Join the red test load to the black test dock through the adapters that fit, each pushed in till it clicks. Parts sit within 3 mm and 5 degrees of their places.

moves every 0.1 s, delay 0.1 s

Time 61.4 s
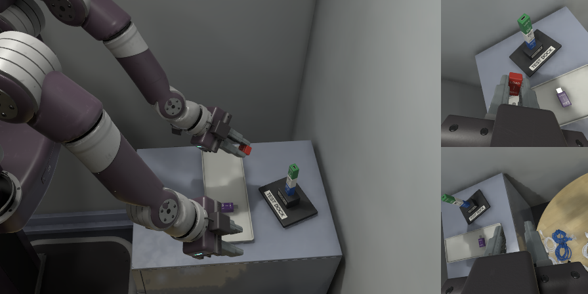C549 R507699365557580519501523403032e436594362 L517711434576565504468543415019e432622448

Re502500500 L515489492495488487500e501516489
Re502500500 L515490492495488487500e508512486
L516490491494489487500
L517491492494489487500
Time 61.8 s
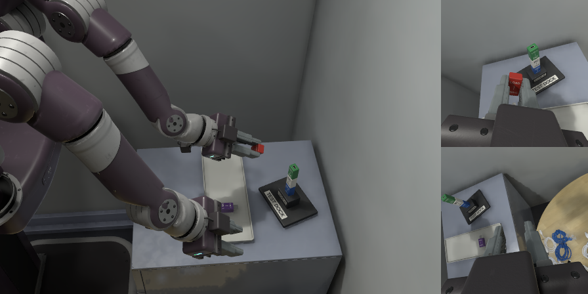C549 R507699365557580519501523403032e436594362 L524707430585550515493539408019e434628442

L516491492494489487500
L516491492494489486500
L517492492494490486500
L517494492494491486500
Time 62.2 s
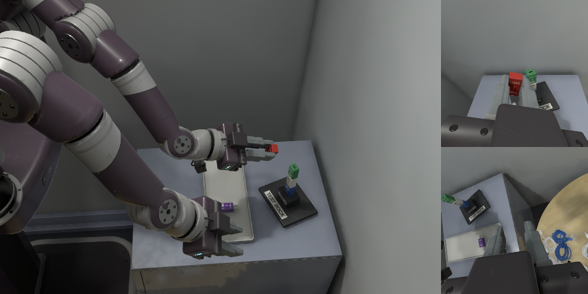C549 R507699365557580519501523403032e436594362 L532704427590535526516529406019e438637436

L517495493493491486500
L517497493493491486500
L516499494493492485500
L513502497493493486500
